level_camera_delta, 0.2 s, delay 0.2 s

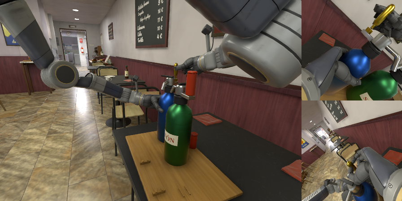R 109 69 660, -84 37 40, 43 0 90, 6, tips 18 32 107, 18 60 108, 6 45 63, -10 43 56, -22 42 51. L 92 236 613, 62 21 -76, -78 0 -63, 86, tips 15 7 123, 21 -94 125, 4 -94 126, -12 -94 123, -28 -93 108. Base. Camera 409, 1 32 95, 100 -2 0

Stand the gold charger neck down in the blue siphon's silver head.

R500505500500500500494t500504497i501493496m500499500r500500500l501500500 L500500500500500500485t495453499i500517501m501524497r501509500l501506502 B500500500
